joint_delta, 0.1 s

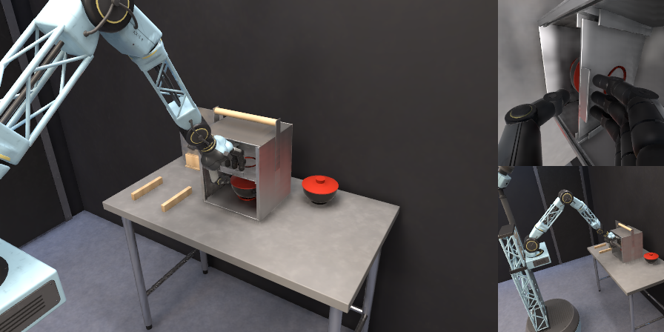R joints 3 45 4 103 31 -6 -31, 887 -5 910, 59 -2 -80, 80 -4 59, 34, tips 0 -30 176, 30 27 178, 0 27 178, -30 28 178. Torso joints 542. Base. Camera -97 -707 1561, 75 47 -46, 52 -85 -2

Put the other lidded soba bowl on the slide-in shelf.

R521471526547515479477513t500492500i500509500m500508500r500509500 B500500500
